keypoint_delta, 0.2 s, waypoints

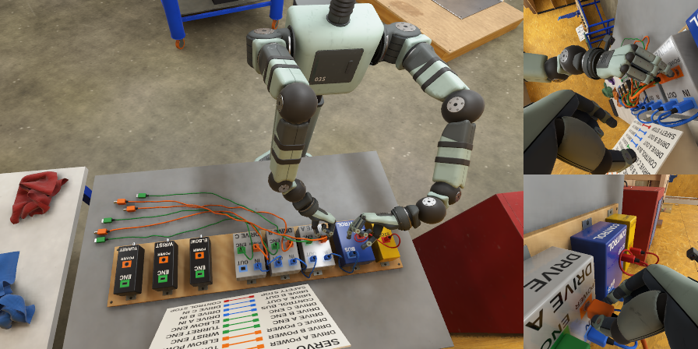R 233 862 259, 8 73 -68, 99 1 14, 4, tips 12 28 104, 13 51 105, 6 37 54, -8 36 48. L 297 750 217, -51 57 -65, 82 9 -57, 20, tips 12 -17 105, 12 -62 105, 5 -36 62, -8 -34 55. Base. Camera 1778, 4 87 49, 100 -4 0

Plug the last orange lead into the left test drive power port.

R495508499502502502493503501t506534481i508465478m500501499r500501499 L500501498503501499496500504t500500500i500500500m500500499r500500500 B500500500
